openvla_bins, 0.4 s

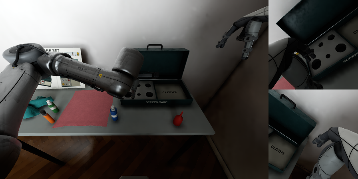R 389 -161 395, 0 74 67, 0 -67 74, 104, tips 9 -10 133, 26 112 135, 7 113 135, -11 43 71. L -2 3 509, -1 74 67, 1 67 -74, 72, tips 12 -8 134, 26 -96 136, 6 -95 135, -11 -43 72. Base. Head 0 42. Camera 523, 0 -74 -67

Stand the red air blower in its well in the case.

128 128 128 128 128 128 255 128 128 128 128 128 128 128 128 128 128 128 128 196 152 117 128 129 129 162 128 127 128 128 129 128 128 128 128 128 128 127 128 128 128 128 128
